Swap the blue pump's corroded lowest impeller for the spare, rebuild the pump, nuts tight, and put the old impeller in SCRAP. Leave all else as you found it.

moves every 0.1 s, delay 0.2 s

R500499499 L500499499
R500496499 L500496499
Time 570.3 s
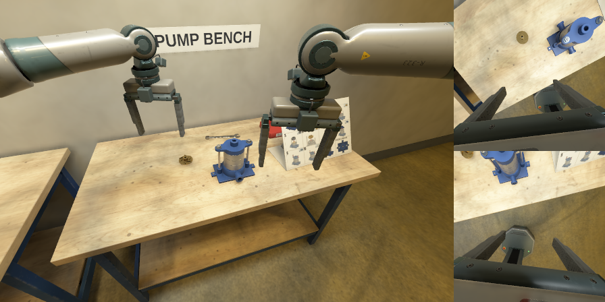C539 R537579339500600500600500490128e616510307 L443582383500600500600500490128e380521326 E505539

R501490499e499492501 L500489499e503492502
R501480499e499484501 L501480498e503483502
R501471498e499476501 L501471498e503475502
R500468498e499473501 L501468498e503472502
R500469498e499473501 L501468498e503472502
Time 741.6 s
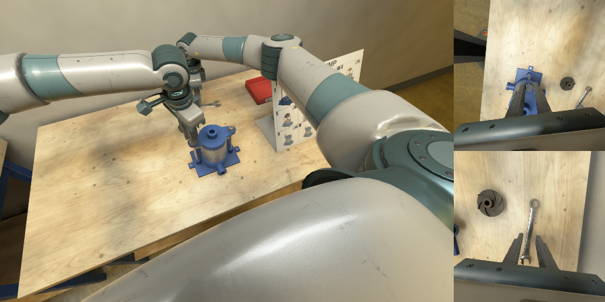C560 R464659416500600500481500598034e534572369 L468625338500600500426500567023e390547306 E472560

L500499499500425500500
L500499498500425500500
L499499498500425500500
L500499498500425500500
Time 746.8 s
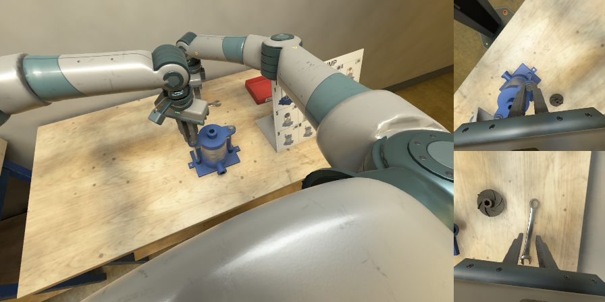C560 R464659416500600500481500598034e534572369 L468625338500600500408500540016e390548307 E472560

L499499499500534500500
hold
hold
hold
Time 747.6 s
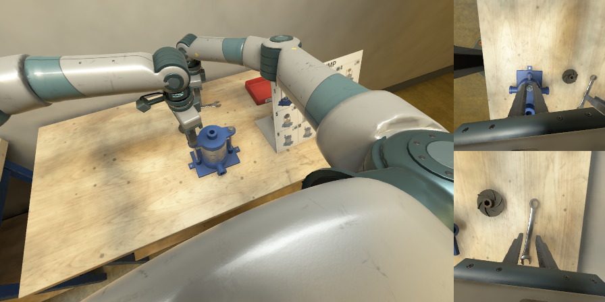C560 R464660416500600500481500598034e533573369 L468626338500600500448500585016e390548307 E472560

L499499499500427500500
L499499499500425500500
L499499499500425500500
L500500498500425500500
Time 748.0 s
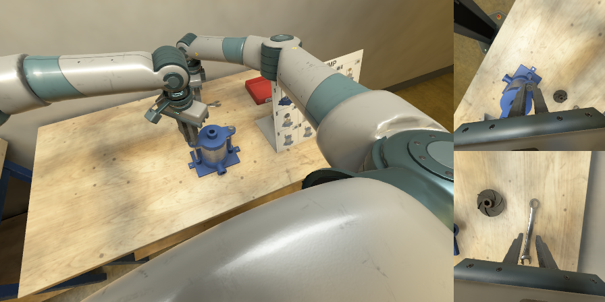C560 R464659416500600500481500598034e533572369 L468625339501600500406500533023e390547307 E472560

L500499498500425500500
L500499498500425500500
L500499498500425500500e501506500
L500500498500425500500
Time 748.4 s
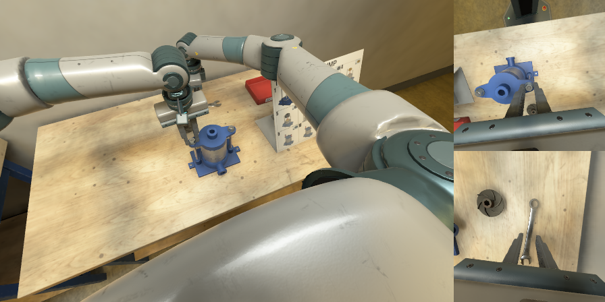C560 R464659416500600500481500598034e534572369 L468625338501600500412501453023e390549306 E472560

L500499498500425500500
L500499498500425500500
L500499498500425500500e501506500
L499499499500425500500
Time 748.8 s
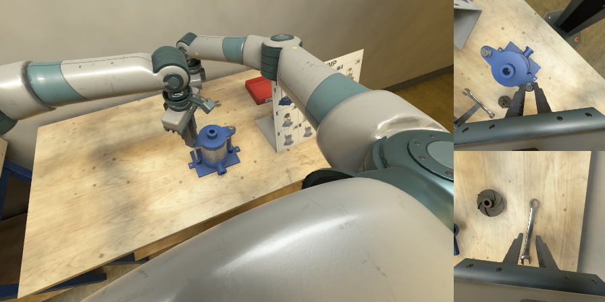C560 R464659416500600500481500598034e534572369 L468625338500600501476501403023e390551306 E472560

L499499499500425500500
L499499499500425500500
L500499498500425499500
L500499498500425499500e500508499
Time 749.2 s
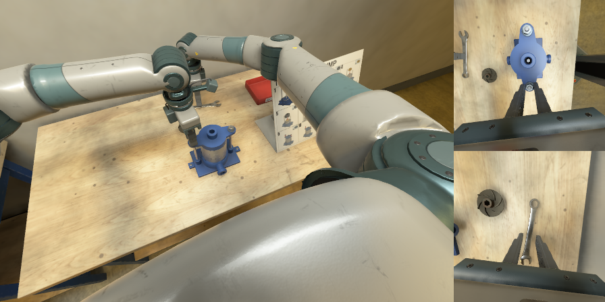C560 R464659416500600500481500598034e534572369 L468625338500600501555501417023e390553306 E472560

L500499498500425499500
L500499498500425500500
L500500498500425500500
L500500499500425500500
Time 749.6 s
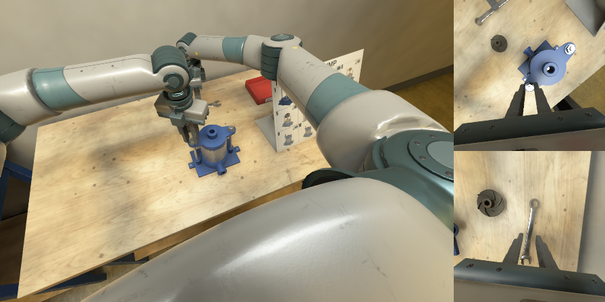C560 R464659416500600500481500598034e534572369 L468625338500600501599500484023e390556306 E472560

L499499499500425499500e500510498
L499499499500426499500
L500499498500443499500
L500500498500466500500
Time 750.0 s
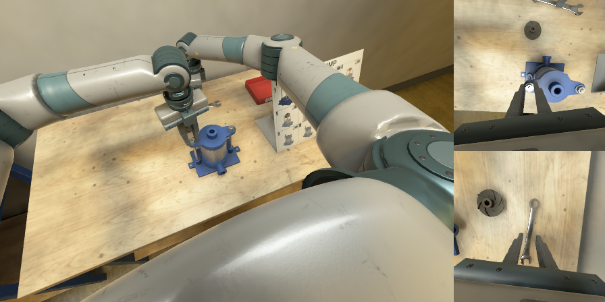C560 R464659416500600500481500598034e534572369 L468625338500600500578500562023e390559305 E472560

hold
hold
hold
hold
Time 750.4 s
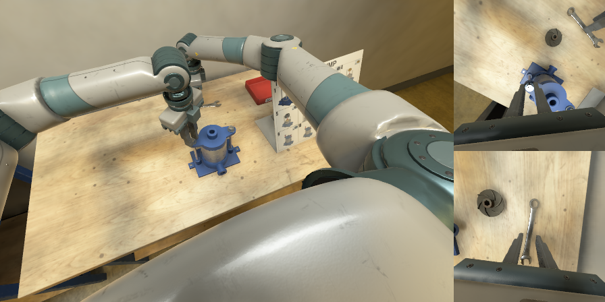C560 R464660416500600500481500598034e534573369 L468626338500600500548500588023e390562305 E472560

R500509499 L500499498500523500477
R500518500500499500500 L500499498500546500500
R500523499 L500499498500564500500
R500520499 L499499498500571500500e498489501
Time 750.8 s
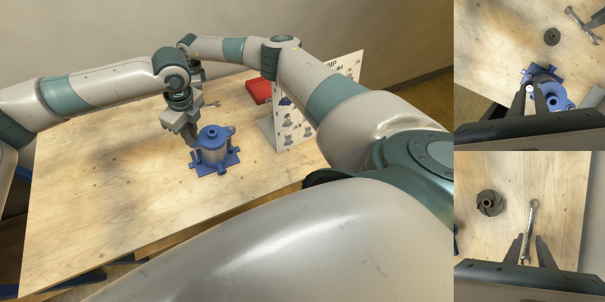C560 R464661416500600500481500598034e533573369 L468626338500600500557500582018e390561305 E472560

R500513498 L499499498500573500500
L499499498500574500500
L499499498500574500500
L499499498500574500500
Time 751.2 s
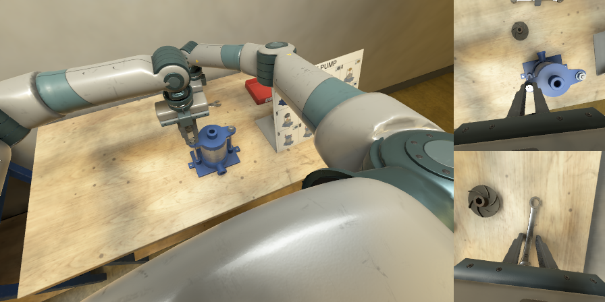C560 R464667416500600500480500598034e531576367 L468625338500600500598500519018e390558305 E472560

L499499498500574500500e500491501
L499499498500575500500
L499499498500575500500
L499499498500575500500
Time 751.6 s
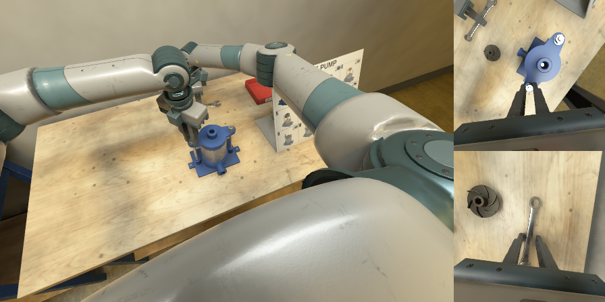C560 R464667416500600500480500598034e531577367 L468626338500600500581500441018e390555306 E472560

L499499498500574500500
L499499498501574500500e501493501
L499499498501574500500
L499499498501574500500
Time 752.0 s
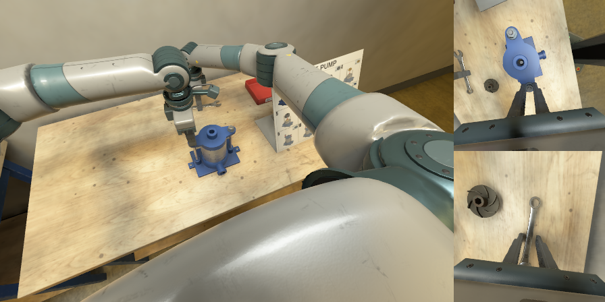C560 R464667416500600500480500598034e531577367 L468626338500600500512500401018e390553306 E472560

L499499499501574500500
L499499499500575500500
L499499499501575500500e499493500
L499499499501575500500
